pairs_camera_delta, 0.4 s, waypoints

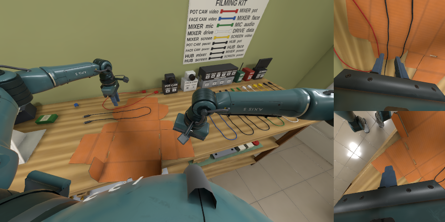R 68 119 452, -15 68 72, -94 -33 11, 0. L -294 -54 652, -1 71 70, 4 70 -71, 30. Base. Head 12 44. Camera 508, 0 -72 -70

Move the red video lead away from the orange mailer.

R: position x=+0 y=+0 z=+0 rotation rx=-0.1 ry=-0.1 rz=-0.1 | L: position x=-31 y=+2 z=+56 rotation rx=-0.7 ry=-9.5 rz=-9.5 | base forward=+0 left=+0 turn_left=+0.0
